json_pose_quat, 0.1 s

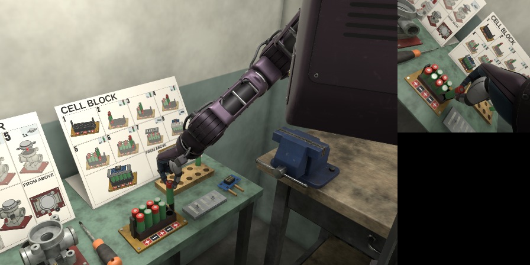R 397 -176 934, 0 0 -100, 97 -23 0, 6, tips 14 25 105, 13 51 106, 5 37 56, -8 35 50, -18 34 45. Camera 79 393 1415, 35 -81 -47, -92 -40 2
{"arm": {"position": [0.397, -0.176, 0.934], "rotation": [0.001, -0.783, -0.622, 0.002], "gripper": 0.006, "thumb": [0.014, 0.025, 0.105], "index": [0.013, 0.051, 0.106], "middle": [0.005, 0.037, 0.056], "ring": [-0.008, 0.035, 0.050], "little": [-0.018, 0.034, 0.045]}}

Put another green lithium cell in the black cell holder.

{"arm": {"position": [0.396, -0.176, 0.907], "rotation": [0.002, -0.778, -0.628, 0.001], "gripper": 0.000, "thumb": [0.013, 0.033, 0.103], "index": [0.015, 0.044, 0.104], "middle": [0.005, 0.037, 0.057], "little": [-0.018, 0.033, 0.045]}}
